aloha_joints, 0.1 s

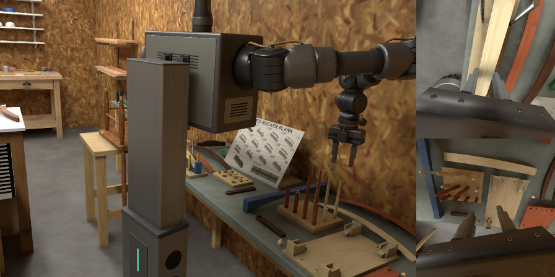R joints 102 46 -116 119 -71 -1 -26, 449 -315 282, 0 0 -100, 12 -99 0, 48. L joints 76 61 -115 68 -52 0 -3, 467 623 117, 3 11 -99, 97 -23 1, 31. Torso joints 894. Base. Camera -700 -843 667, 66 70 -27, 73 -68 5
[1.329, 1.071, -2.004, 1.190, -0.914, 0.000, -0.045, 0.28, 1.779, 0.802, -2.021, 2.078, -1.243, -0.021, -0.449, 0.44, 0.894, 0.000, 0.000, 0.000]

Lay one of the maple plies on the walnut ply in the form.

[1.327, 1.073, -2.001, 1.206, -0.914, -0.013, -0.034, 0.00, 1.779, 0.802, -2.021, 2.078, -1.243, -0.021, -0.449, 0.44, 0.894, 0.000, 0.000, 0.000]
